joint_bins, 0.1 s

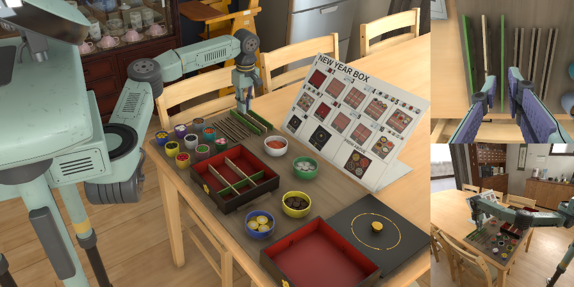R joints -72 100 92 63 80 93 85, 720 416 801, 0 0 -100, -97 -23 0, 17. Torso joints 544. Base. Camera 241 -670 1523, 25 76 -60, 94 -34 -3

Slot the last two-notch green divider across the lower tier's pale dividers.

128 126 129 129 129 126 128 36 128 128 128 128
